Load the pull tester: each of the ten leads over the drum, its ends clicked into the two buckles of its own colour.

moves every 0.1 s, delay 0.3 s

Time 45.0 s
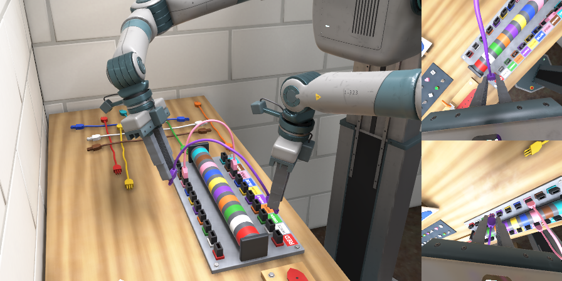C528 R474642476533593486538500592023e458566570 L533643449486599506539500592023e605552392

R504498499499496498500 L502498508502496504500
R508497498498492495500 L504496519503492510500
R511497497497484491500 L505496536505484517500
R512499496497477488500 L503498551506478523500
R509504497497471486500 L495503564505471526500
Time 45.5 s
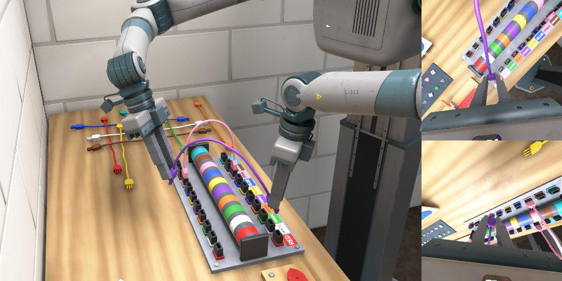C528 R474642476534593486537500593023e458566570 L533643449485599506538500593023e605552392

R507509499498467486500 L486507573504467527500
R511510504499465487500 L477507577502465526500
R518508509500465489500 L474505576500464524500e441601582
R527511513501472493500 L479508562500471518500e452580577
R533518514501481496500 L488516542499480511500e471555558
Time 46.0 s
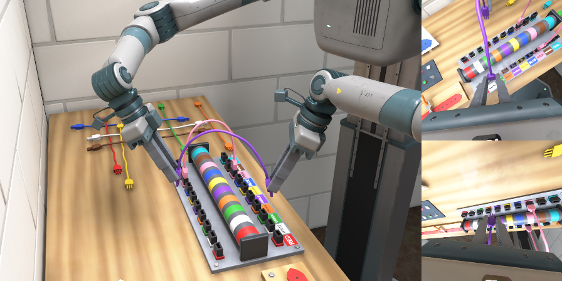C528 R478643475551586497507500600023e462570560 L533644468457590502508502600023e606572396

R527526512 L495525522e492532532
R517530506 L499530509e504519514
R507525502 L501525502500499501500e507510504
R502518500 L501517500
R501509500 L501509500
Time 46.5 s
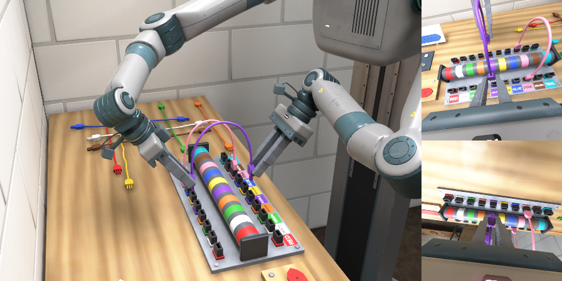C528 R487649479557580517472500596023e467575549 L525649490440578482472500596023e589603422

L501504501
hold
hold
hold
hold
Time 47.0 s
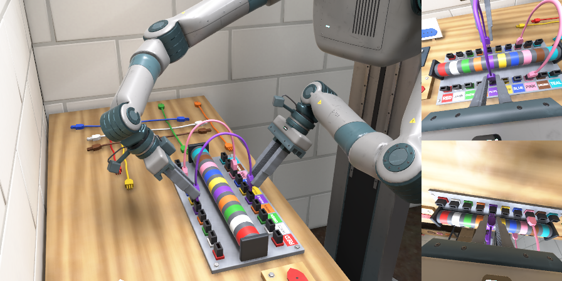C528 R488657480557580518471500596023e469579548 L525657491440578482471500596023e592606423

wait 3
R502500501499500502500 L501500501500499500500
R503502501498500503500 L501502501
R503504501 L502504501
R502507501499500502500 L502507500
R501508501e503501495 L501508500
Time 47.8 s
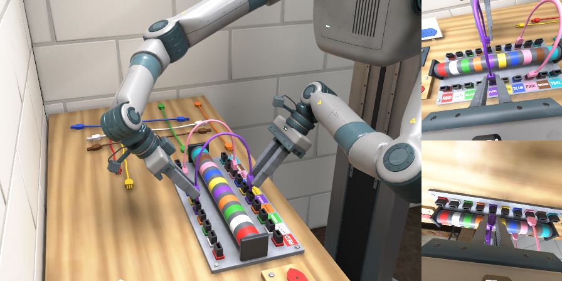C528 R488657480557580517471500596023e469579548 L525657491440578482471500596023e592606423

R501508501 L501508500
R501505500 L501506500
hold
L501502500500500499500
hold
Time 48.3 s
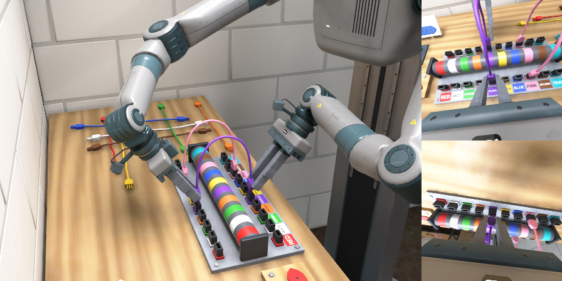C528 R489659480555582516471501596023e469580549 L525659491440578481470500595023e593607424

hold
hold
R501505501 L501505500
R501509501 L501509500
R501513501 L501513500
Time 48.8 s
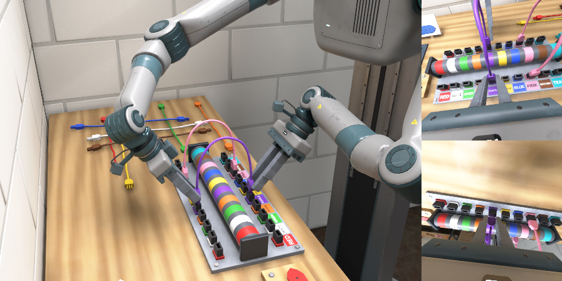C528 R489660480555582516471500596023e469580549 L525660491440578481470500595023e593607424

R501513501 L501513500
R501511501 L501511500
hold
R501504501 L500504500
R501499501 L500499500e496496497
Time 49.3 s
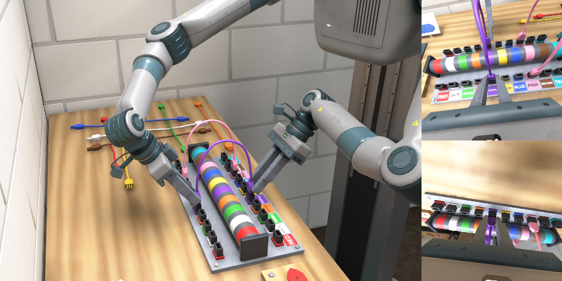C528 R489662480555582516471501596023e470581548 L525662491440577481470500595023e594608425

R501498501 L500498500e496496497
Le497497498
L501498500500500500500
hold
hold
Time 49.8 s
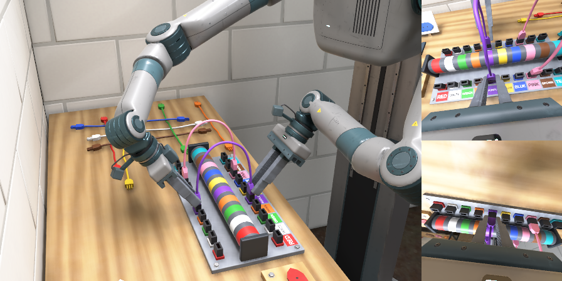C528 R489663480555582516471500596023e471582548 L525663491441578482470500596023e594608424

hold
R501498501500500500510 L501498500500500500510
R501498501500500500509 L501498500500500500509
hold
hold
R497495499 L505496502
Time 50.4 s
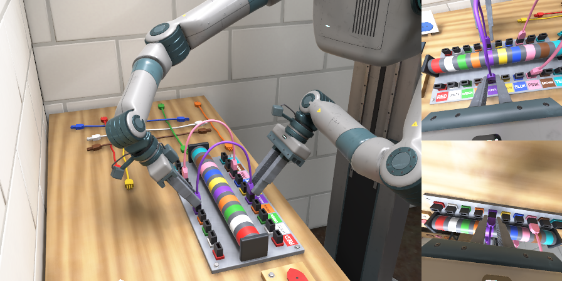C528 R488663480555582516471501596033e470581549 L525663491441579482471500596023e594608424

R488488496 L514489504
R473477492500501503500 L528481506500501499500e503499497
R456468489499503508500 L545476507501504496500e507495491
R447466488497507517500 L553485501502509490500
R445473489495512528500e480465519 L553502492503515482500
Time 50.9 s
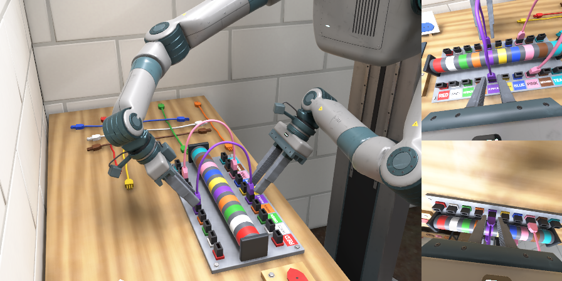C528 R486661479555582516471501596032e470581548 L527661492441579482471500596032e594608424

R451482491494516536500e478466529 L547514485503518477500
R458489494494517539500 L539513482503519475500
R466493496495515536500 L530505483502517477500
R474495498496512529500 L521495486501514481500
R482497499498508521500 L513491490501511486500
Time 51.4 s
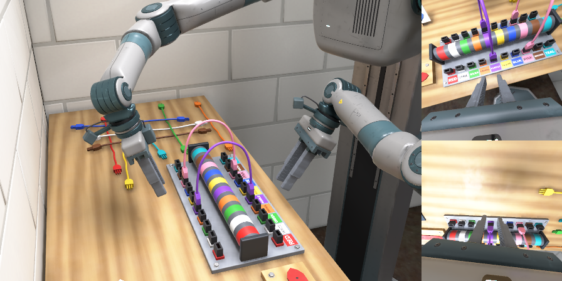C528 R466651474528596506484498599032e464569551 L546659490455589493486501599032e600602416

R488498500499505513500 L508491494500507491500
R494499500500503507500 L505494497500504494500
L503497499
hold
R501499501500500501500
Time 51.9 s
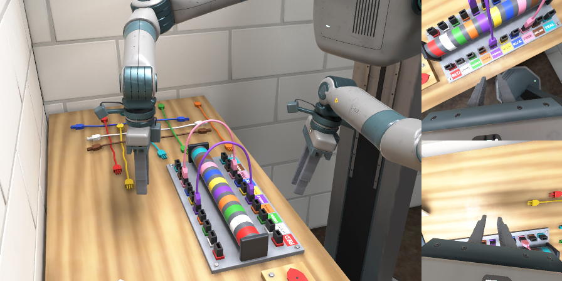C528 R457649473495600500499500600032e460562557 L553658485474597500503500600032e600589406

hold
hold
hold
B498500495
B495500486
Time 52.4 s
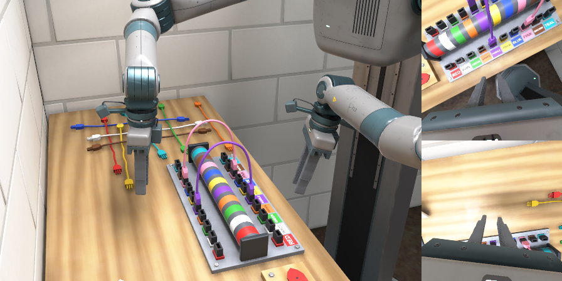C528 R456650473492600500500500600032e460562556 L553657485476597501504500600032e599588406

B491500474
B488500464
B485501455
B482501446
B479501438
B477501431
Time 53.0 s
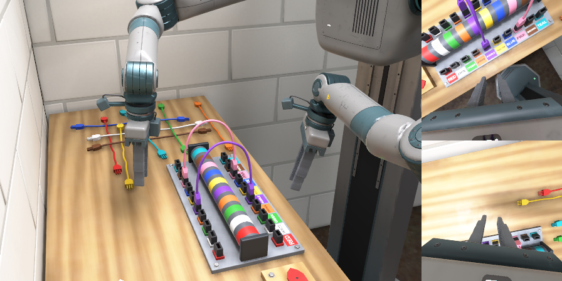C528 R454650486492600501506499600032e464562569 L551658491476597503511500599032e592588409

B475502426
B473502421
B472502419
B472502418
B473502418
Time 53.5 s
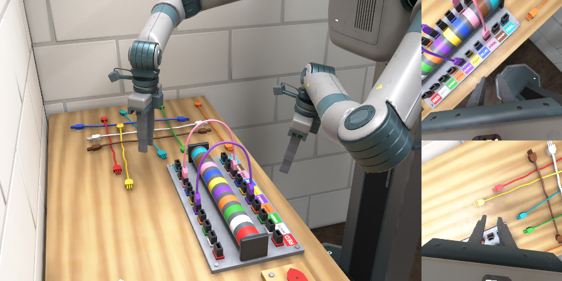C528 R453650530493600503529500596032e481562609 L548658513478597508534500594032e569588424

B473502419
B474502423
B476502428
B478501434
B480501441
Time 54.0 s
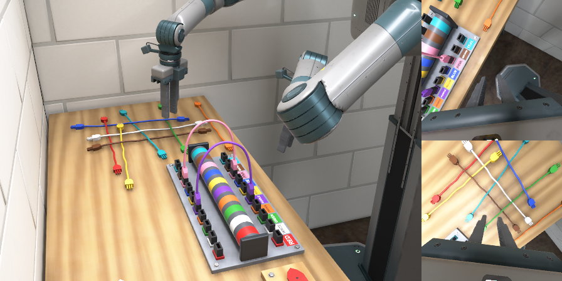C528 R466650586494600504556500583032e517562652 L553657541481597514560500580032e546588449

B483501449
B486501458
B489500468
B493500478
B497500489
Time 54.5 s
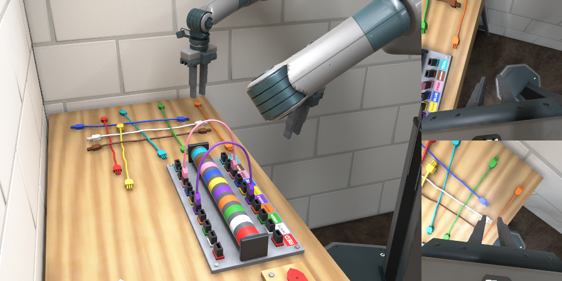C528 R488649625495600505574500567032e552562677 L562657561485597518577501564032e534587473

hold
hold
hold
hold
hold
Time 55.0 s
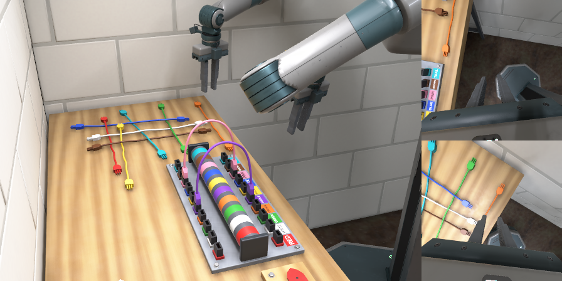C528 R496650635495600506578500562032e564562683 L565657566486597519581500558032e531587481

hold
hold
hold
R498499503504502503500 L500491496497503498500
R495500508509505507500 L499480493494506496500
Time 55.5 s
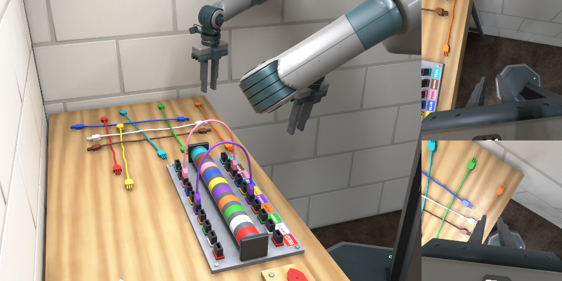C528 R496649635496600506578500562032e564562683 L565657566486597519581500558032e531588481

R490502514517508512500 L495458488488510493500
R486505519524511516500 L492440484483514490500
R483506524530513518500 L486429482478517489500
R482507528534515519500 L481429484474520488500
R483505534537516519500 L474445492471522488500
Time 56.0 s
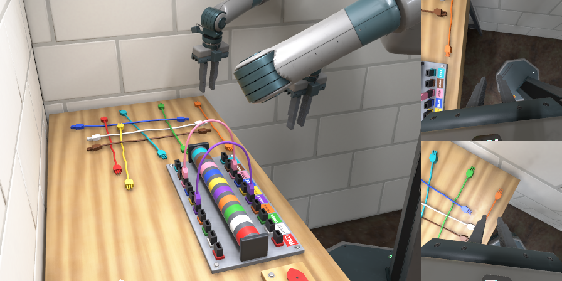C528 R494650638488598518582499558032e563562682 L564650564492599512585501552032e528582482

R486504539538516518500 L468463501470523489500
R489506540536515516500 L466482508471522491500e492465566
R493510537532513513500 L468494511474520494500e496468567
R496517526523509509500 L478499509482513497500e499474552
R499522514 L488500505490507499500
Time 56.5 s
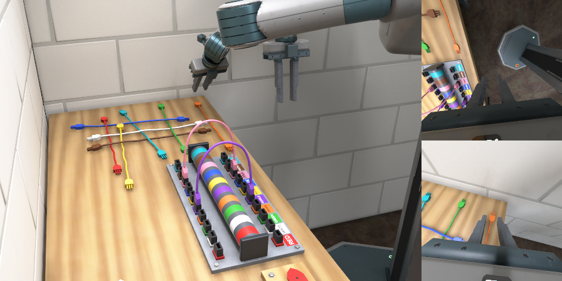C528 R487653651475574563592499539032e556566668 L554628560506597477597500526032e517555496

R501519505
R502513500
R502507498
hold
hold
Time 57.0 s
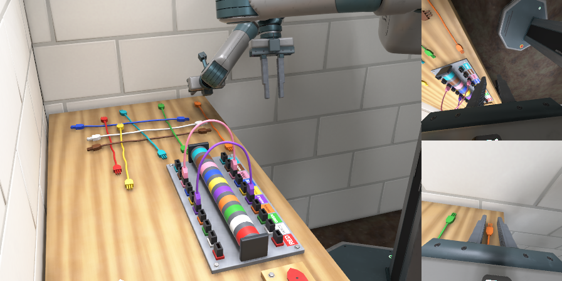C528 R485661659475553581596500529032e554577653 L546628562505590457599499511032e516546514

hold
hold
hold
R501507501500499500500
R501516501
R501524501
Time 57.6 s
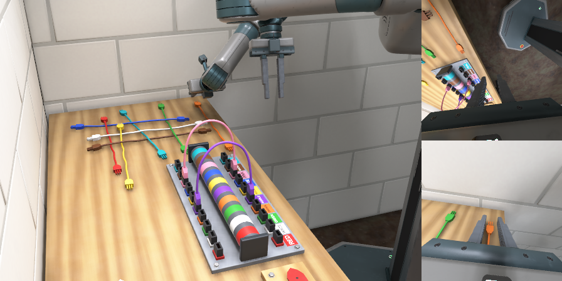C528 R485662659475553581596500529032e554579652 L546628562505590457599500511032e516546514

R501525500
R501519499
R501512499
hold
hold
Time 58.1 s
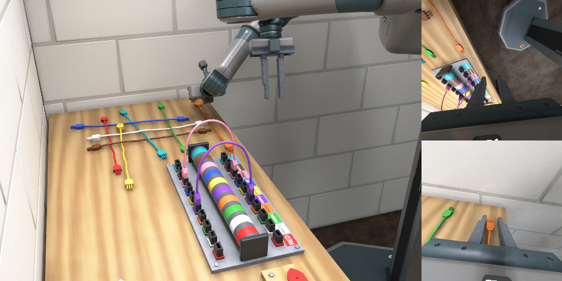C528 R485668659475553581595500530032e555583649 L546628562505590457599500511032e516546514

hold
hold
hold
R501499500500500500468 L500500499
L499500500
L497501500
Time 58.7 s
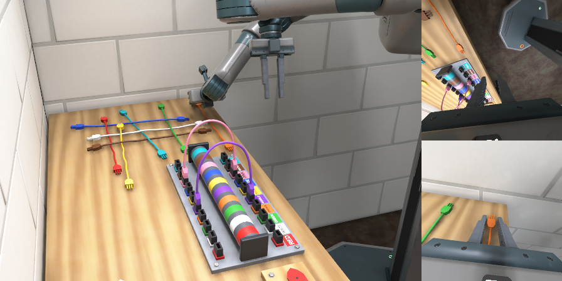C528 R485672659475553581595500530032e556585647 L546628562505590457599500511032e516546514

R502498500499500500500 L496501501
R502496500493500498500 L496504501499499500500
R502493499486500496500 L493508501497498500500
R501490498475500493500e502471544 L481518504494496500500
R502489495465500490500e507467555 L466528507491494500500
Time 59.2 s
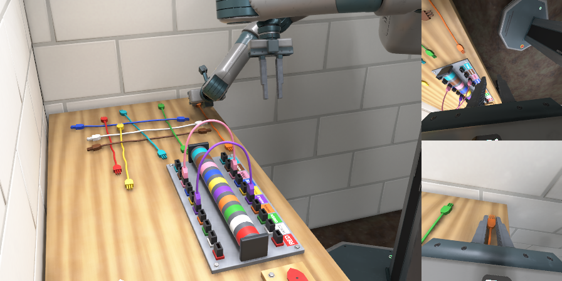C528 R485672659475554580595500530023e556585647 L545628562505590457599500511032e516546514

R503489492458500488500e511469557 L453537509489491499500e505514530
R503489489456500487500 L445543510488490498500e508515540
R503490488460500489500 L444545510488491498500
R503491487465500491500 L448546510489492499500
R503493488471500493500 L456545508491493499500
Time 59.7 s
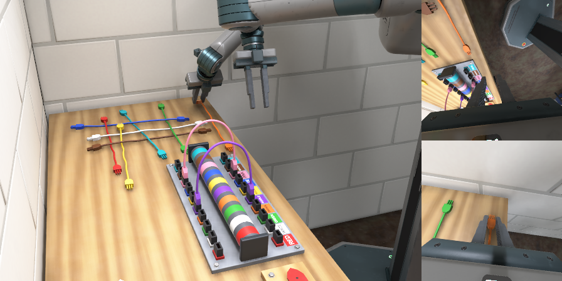C528 R485669658484583553595500530023e558575664 L534638564511585448598499519032e517551519

R503495490478500494500 L468542504493495500500
R502496493486500496500 L479536502496497500500
L489525500
R502498497497500499500 L495515499
L499507499
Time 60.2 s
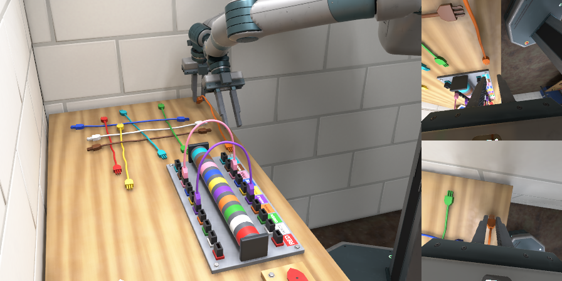C528 R486667654496599514595500530023e563572678 L515656568520576438595499530032e523563536

hold
hold
hold
L501508499501500501500
L500517499502501501500
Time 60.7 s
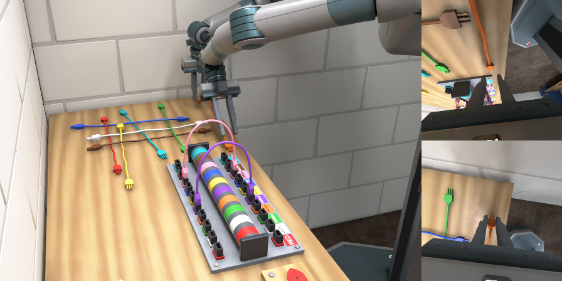C528 R487666653497600509595500530023e564572678 L513662568520575438595500531032e526569541

L501524498e509515509
L501525498
L501519499
L501513499
hold
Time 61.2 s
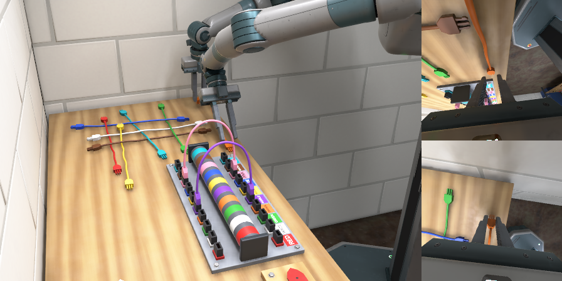C528 R487666653497600509595500530023e564572678 L513667568519576438595500530032e527571541

hold
hold
L501499499
hold
hold
R501497499 L501499499500500500468
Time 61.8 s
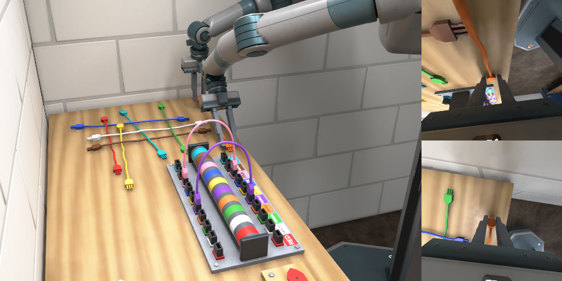C528 R487667653497600509595500530023e564572678 L513672568519577439595500530032e529575543

hold
R501496499
R501495498 L501497498
R501490497499499500500 L503488499502499501500
R502484493497498500500 L505477500505497502500
R502475487494495499500 L510465501511494504500
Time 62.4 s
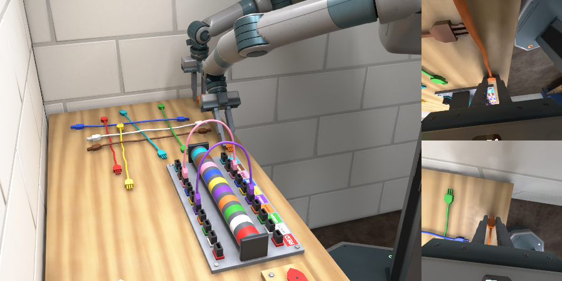C528 R487666653497600509595500530023e564572678 L513672568519577439595500530023e529575543

R503467480492492497500 L516458503517491505500
R504460474490489496500 L520452504521489507500e473457435
R505457468488486494500 L525450505525486509500e477456428
R506455464486485493500 L528448506528484511500e483459424
R505452460484483492500 L532447508530482514500e489463422
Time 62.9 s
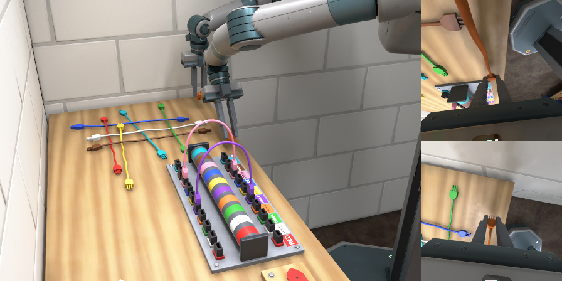C528 R487660650498600504594501534023e564569680 L515663569518583447594502534023e523566532

R506450458483481491500 L534445511532480517500
R508449459483480489500 L536445516533479520500
R509448462484479489500 L536445520532479522500
R512449468486478488500 L535446528530479523500
R514450475487477488500 L534447536527478524500
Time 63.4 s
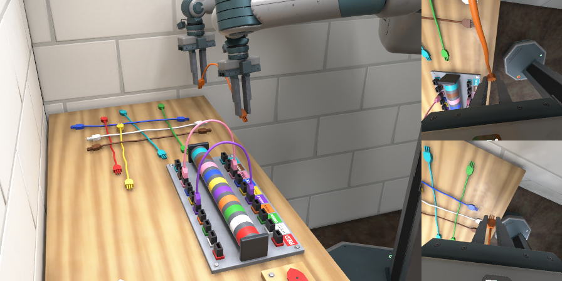C528 R489642636509599486585500553023e561563679 L525643572507598484584502554023e516549502

R517454484489477488500e480479468 L531452545524478523500
R519459493491478489500 L528458551520478521500
R521469498493481491500 L524469548515481518500
R522481500495484493500 L520480541511485515500
R519491500497489495500 L515490528507490511500
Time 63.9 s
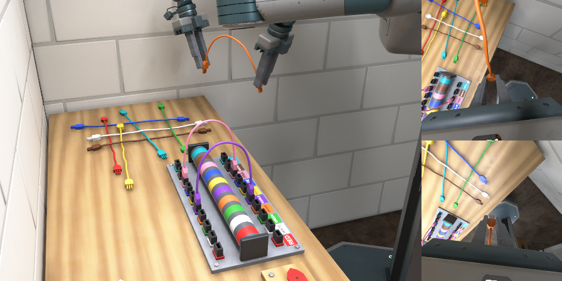C528 R493622624531591473565500576023e554556668 L538622584473594521564502577023e516545498

R514497499 L511497516505494507500
R509499498500497498500 L506499507
Le501501504
hold
hold
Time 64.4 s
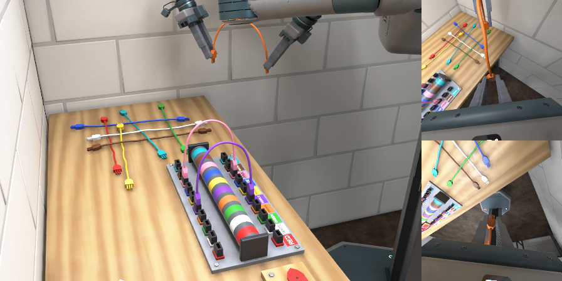C528 R500614624545586475547501588023e552553665 L545614599451583526547500588023e518550524

hold
hold
B501502504
B504506514
B508511527
B511516539
